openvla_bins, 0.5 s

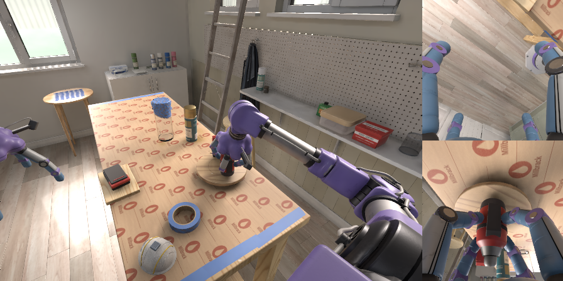R 67 78 835, -12 56 82, -89 -42 16, 54, tips 0 -36 178, 35 1 178, 1 37 178, -40 -1 178. L -560 128 579, -3 86 52, 93 -17 34, 195, tips 0 110 179, 110 0 179, 0 -110 179, -110 0 179. Camera 1551, 0 -84 -54

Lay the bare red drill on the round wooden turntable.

129 132 130 128 128 128 51 128 128 128 128 128 128 127 129 129 128 129 128 128 128 128 128 128 128 255 128 128 128 128 128 128 128 128 128 128 128 128
